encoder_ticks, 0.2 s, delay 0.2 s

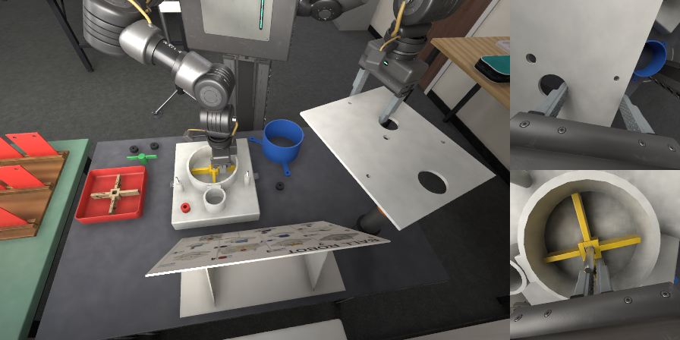R joints 96 -7 -114 84 -66 8 74, 489 29 69, 0 0 -100, -95 -31 0, 7. L joints 145 47 -131 116 -78 33 -84, 440 371 336, 0 0 -100, -81 -59 0, 82. Torso joints 715. Base. Camera 906 170 667, -58 -5 -81, -16 99 5
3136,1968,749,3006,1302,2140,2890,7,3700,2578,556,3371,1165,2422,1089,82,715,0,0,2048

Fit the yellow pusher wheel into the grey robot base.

3136,1967,749,3007,1301,2140,2891,45,3705,2580,559,3378,1165,2416,1095,72,715,0,0,2048
